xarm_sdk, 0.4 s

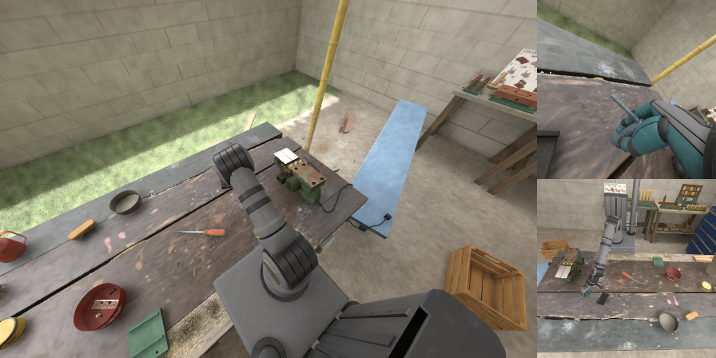R 587 -181 843, 0 0 -100, 46 -89 0, 2, tips 13 33 104, 20 49 106, 5 45 104. Base. Head -38 52. Camera 0 112 1559, 49 -39 -78, -62 -78 0
arm.set_servo_cartesian([586.9, -180.6, 842.8, -179.8, 0.1, 27.5])
arm.set_gripper_position(22)
arm.move_thumb(12.7, 32.5, 104.2)
arm.move_index(20.2, 49.2, 105.7)
arm.move_middle(4.7, 45.2, 104.0)
base.move(0.0, 0.0, 0.0)
head.move(-38.3, 51.5)

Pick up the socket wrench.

arm.set_servo_cartesian([543.4, -221.8, 938.8, -176.4, 0.7, 17.3])
arm.set_gripper_position(4)
arm.move_thumb(13.7, 42.0, 101.2)
arm.move_index(18.7, 42.1, 103.2)
arm.move_middle(4.9, 43.6, 103.2)
base.move(0.0, -0.2, 0.0)
head.move(-38.2, 51.5)
